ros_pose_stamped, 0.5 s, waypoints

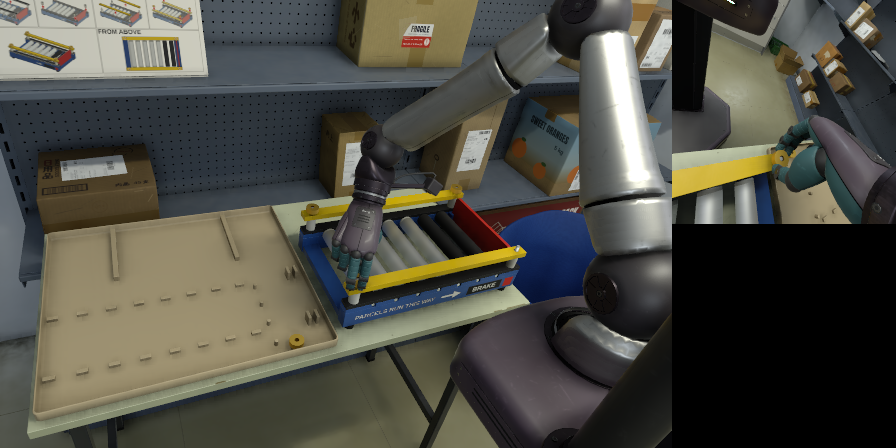R 381 183 128, 0 0 -100, -79 61 0, 18, tips 16 31 124, 23 63 126, 6 64 125, -10 40 61, -21 39 56. Base. Camera -156 539 710, 71 -38 -59, -39 -91 13
pose: {position: {x: 0.3809, y: 0.1835, z: 0.1279}, orientation: {x: 0.441, y: -0.897, z: -0.001, w: 0.001}}
gripper: {position: 0.0176}
thumb: {thumb_x: 0.0157, thumb_y: 0.0307, thumb_z: 0.1240}
index: {index_x: 0.0233, index_y: 0.0628, index_z: 0.1255}
middle: {middle_x: 0.0059, middle_y: 0.0639, middle_z: 0.1253}
ring: {ring_x: -0.0096, ring_y: 0.0401, ring_z: 0.0613}
little: {little_x: -0.0205, little_y: 0.0390, little_z: 0.0556}
base: {forward: 0.0000, left: 0.0000, turn_left: 0.000}

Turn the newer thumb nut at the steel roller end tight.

pose: {position: {x: 0.3815, y: 0.1843, z: 0.1293}, orientation: {x: 0.066, y: -0.998, z: -0.001, w: -0.002}}
gripper: {position: 0.0030}
thumb: {thumb_x: 0.0193, thumb_y: 0.0646, thumb_z: 0.1082}
index: {index_x: 0.0203, index_y: 0.0429, index_z: 0.1174}
middle: {middle_x: 0.0051, middle_y: 0.0451, middle_z: 0.1163}
ring: {ring_x: -0.0096, ring_y: 0.0405, ring_z: 0.0580}
little: {little_x: -0.0201, little_y: 0.0390, little_z: 0.0531}
base: {forward: 0.0000, left: -0.0003, turn_left: 0.000}
